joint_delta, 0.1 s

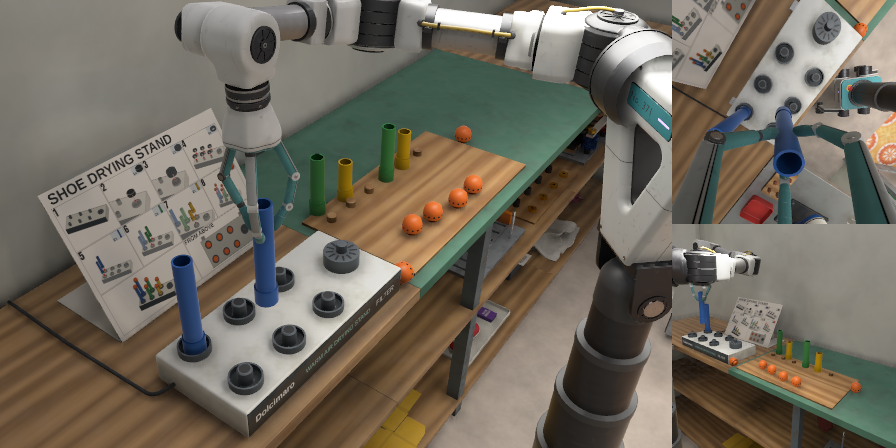R joints 91 29 -78 76 -90 102 84, 585 -81 1125, -2 3 -100, -80 60 4, 26, tips 0 -14 198, 17 11 199, -20 13 199. Torso joints 440. Base. Camera 578 773 1742, -10 -80 -58, -99 12 1

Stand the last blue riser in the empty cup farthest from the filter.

R493410489402479471489485t500515495i476488491m526487490 B500500500
